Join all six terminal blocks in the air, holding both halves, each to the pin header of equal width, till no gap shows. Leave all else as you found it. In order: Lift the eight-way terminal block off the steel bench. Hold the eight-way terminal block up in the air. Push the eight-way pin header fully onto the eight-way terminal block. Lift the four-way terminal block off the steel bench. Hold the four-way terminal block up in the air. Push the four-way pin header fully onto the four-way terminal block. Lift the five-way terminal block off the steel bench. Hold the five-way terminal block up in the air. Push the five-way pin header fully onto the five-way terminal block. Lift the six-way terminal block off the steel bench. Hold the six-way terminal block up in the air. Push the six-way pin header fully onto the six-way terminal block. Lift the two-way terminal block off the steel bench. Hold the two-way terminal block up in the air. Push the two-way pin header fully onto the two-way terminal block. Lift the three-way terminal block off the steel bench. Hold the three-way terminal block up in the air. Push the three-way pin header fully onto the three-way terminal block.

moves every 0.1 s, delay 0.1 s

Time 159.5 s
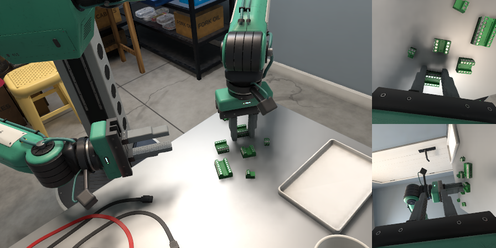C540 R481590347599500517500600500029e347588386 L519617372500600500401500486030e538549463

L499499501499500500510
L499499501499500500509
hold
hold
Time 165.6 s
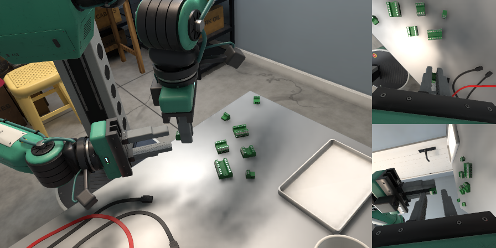C540 R481590347599500517500600500029e347588386 L490590347500600500491500400009e525514431

R500498501
R504497503
R508496504
R508497502
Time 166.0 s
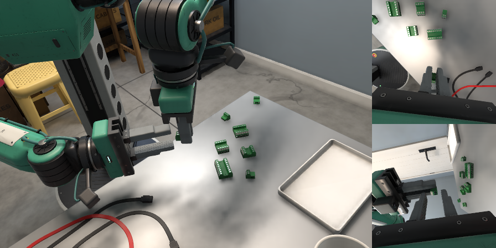C540 R483589348599500517500600500029e349587387 L490590347500600500491500400009e525514431

R506498501
R503498501
hold
hold
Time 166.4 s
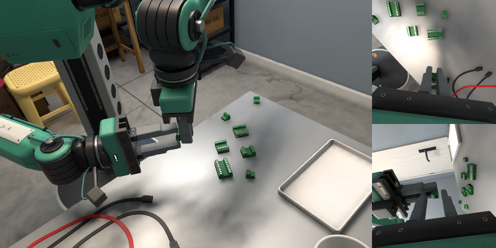C540 R485589348599500517500600500029e352586387 L490590347500600500491500400009e525514431

hold
R499499502500500500471
hold
hold
hold
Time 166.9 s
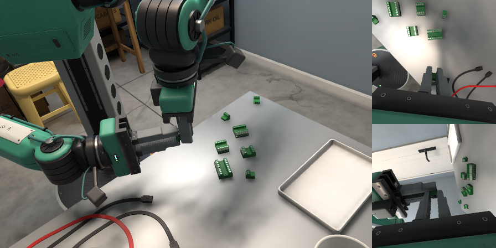C540 R485589348599500517500600500014e351586387 L490590347500600500491500400009e525514431

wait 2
L499499501499500500516
hold
L499499501500500500500
hold
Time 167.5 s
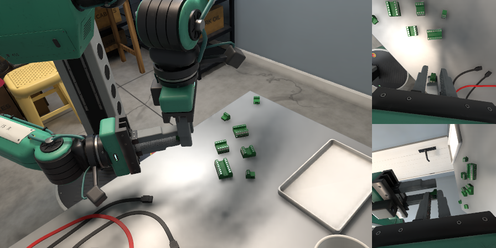C540 R485589348599500517500600500014e351586387 L490590347500600500491500400025e525514431

R496499502 L503499500
R491499503 L510499500
R489499503 L520505498
R490499502 L531514495e505514501
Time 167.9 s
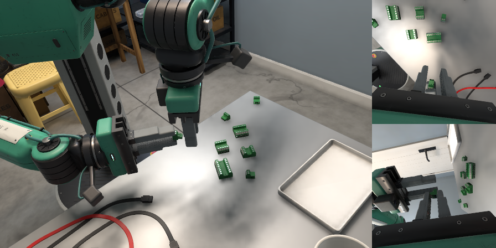C540 R483589348599500517500600500014e348587386 L495591346500600500491500400025e526516432

R493499501 L538522493
L539526493
L533526494
L525523496
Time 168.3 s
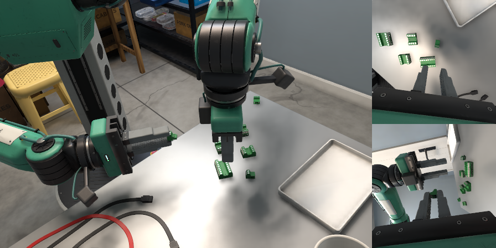C540 R481589348599500517500600500014e346588386 L511603343499600500491500400025e528522432

L516517498
L507512500
L501506501
L499502501
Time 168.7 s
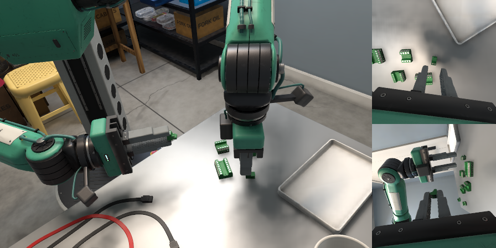C540 R481589348599500517500600500014e346588386 L516609343500600500491500400025e528524431

hold
hold
hold
L499503502
L498508503500501500500
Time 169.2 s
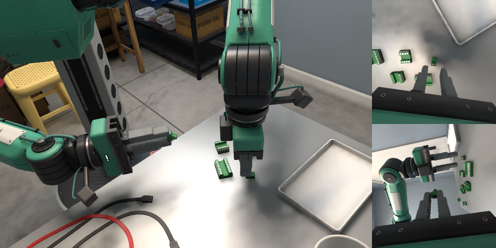C540 R481589348599500517500600500014e346588386 L516610343500600500491500400025e528524430

L498512503e497500493
L499513502e494496489
L500510501
L499505501
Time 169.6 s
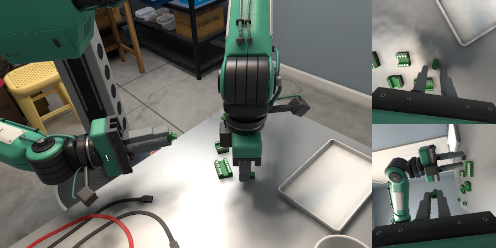C540 R481589348599500517500600500014e346588386 L516616343500600500490500400025e526524428

hold
hold
L499499501
hold
L500498501500500500475
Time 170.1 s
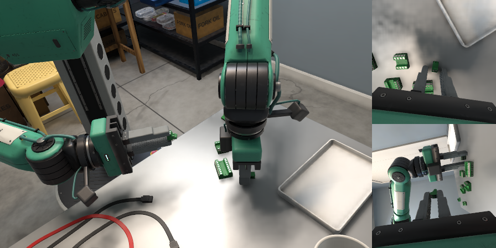C540 R481589348599500517500600500014e346588386 L516617343500600500490500400025e526524428

L500498501
hold
hold
L499497501
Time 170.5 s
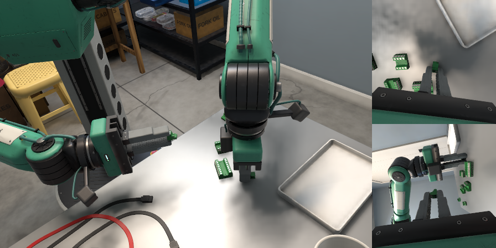C540 R481589348599500517500600500014e346588386 L516617343500600500490500400010e526524428

L498489501500499500500
L497480502499495500500
L495474502500481500500
L493472502500466500500
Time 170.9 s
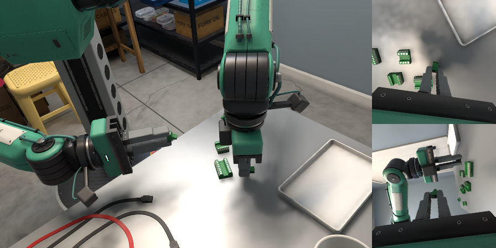C540 R481589348599500517500600500014e346588386 L515610343499600499504499400010e527521430

L492476503500457499500
L491482503501453499500
L491486503501452500500
L491488502500452500500
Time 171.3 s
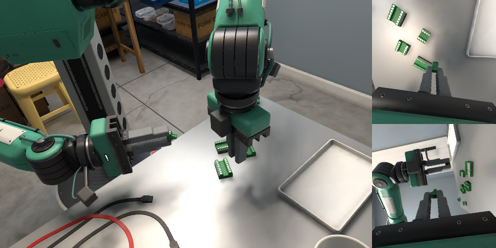C540 R481589348599500517500600500014e346588386 L511601344500600500574500433010e525516431

L491489503500452500500
L491489503500453500500
L491490503500453500500
L490490503501452500500
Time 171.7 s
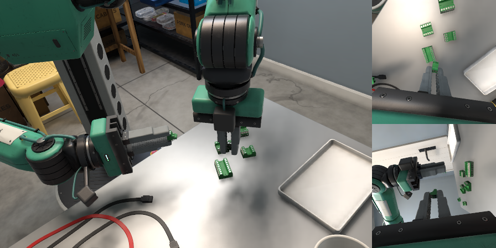C540 R481589348599500517500600500014e346588386 L508597344500600499600500490010e523510431

L490490503501452499500
L490490503500452499500
L490491503499452500500
L489491503500452500500
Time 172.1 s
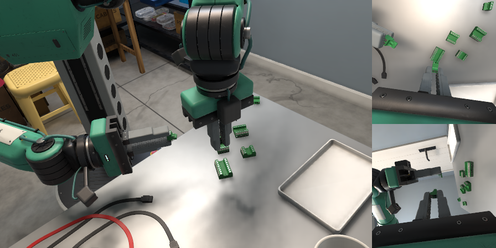C540 R481589348599500517500600500014e346588386 L503593345500600500574500568010e520504430

L488491504500453500500e486481493
L487491503500456499500
L485492503500462499500
L484494504500471500500
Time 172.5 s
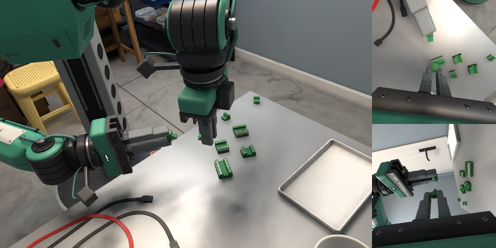C540 R481589348599500517500600500014e346588386 L498591346501600501525499597010e514495428

L485496504500483500500
L487498503500493500500
L492499502
L497499501
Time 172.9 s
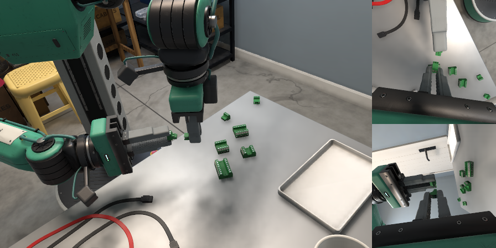C540 R481589348599500517500600500014e346588386 L493590347500600501509499600010e511492427

hold
hold
L495499502500499501500
L492499503500499502500
L493499503
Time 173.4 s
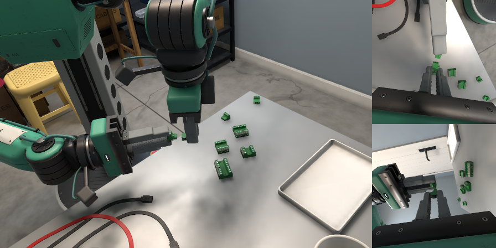C540 R481589348599500517500600500014e346588386 L491590347499600501509499600010e511492427

L494498502
L495498501
L495499502
L494500502500500501500
